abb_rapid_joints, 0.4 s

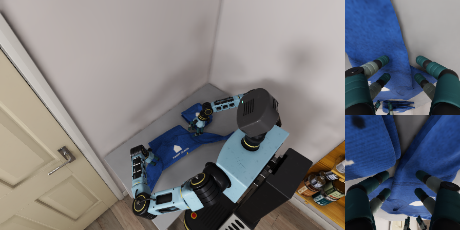R joints 54 55 -83 103 76 -51 -118, 448 -158 32, 12 38 -92, -96 29 0, 45, tips 18 -31 131, 19 31 131, -19 31 131, -19 -31 131. L joints 41 46 -58 87 77 -67 -144, 495 188 32, 6 -39 -92, 99 14 0, 45, tips 18 31 131, 19 -31 131, -19 -31 131, -19 31 131. Torso joints 750. Base. Camera -25 480 1146, 48 -44 -76, -69 -72 -2
T_ROB_R: MoveAbsJ [54.4,55.5,-83.3,103.2,75.7,-51.4,-118.1], vmax, fine, tool0;
T_ROB_R: g_MoveTo 44.9;
T_ROB_R: Set_thumb [18.4,-30.5,131.4];
T_ROB_R: Set_index [18.6,30.6,131.4];
T_ROB_R: Set_middle [-18.6,30.9,131.4];
T_ROB_R: Set_ring [-18.6,-30.6,131.2];
T_ROB_L: MoveAbsJ [40.9,46.2,-57.7,86.8,77.3,-67.2,-143.7], vmax, fine, tool0;
T_ROB_L: g_MoveTo 45.1;
T_ROB_L: Set_thumb [18.3,30.7,131.4];
T_ROB_L: Set_index [18.6,-30.6,130.6];
T_ROB_L: Set_middle [-18.6,-30.7,130.6];
T_ROB_L: Set_ring [-18.6,30.6,130.7];
Set_torso [750.5];
Set_base [0.0,0.0,0.0];

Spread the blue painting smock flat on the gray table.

T_ROB_R: MoveAbsJ [53.9,55.0,-83.6,102.3,75.4,-50.8,-118.4], vmax, fine, tool0;
T_ROB_R: g_MoveTo 45.4;
T_ROB_R: Set_thumb [18.4,-30.7,131.4];
T_ROB_R: Set_index [18.6,31.0,131.4];
T_ROB_R: Set_middle [-18.6,31.2,131.6];
T_ROB_R: Set_ring [-18.6,-31.0,131.3];
T_ROB_L: MoveAbsJ [40.6,45.8,-57.8,86.0,77.1,-66.6,-144.1], vmax, fine, tool0;
T_ROB_L: g_MoveTo 45.6;
T_ROB_L: Set_thumb [18.3,30.9,131.5];
T_ROB_L: Set_index [18.6,-30.9,130.6];
T_ROB_L: Set_middle [-18.6,-31.0,130.6];
T_ROB_L: Set_ring [-18.6,30.9,130.7];
Set_base [-0.2,0.0,0.0];
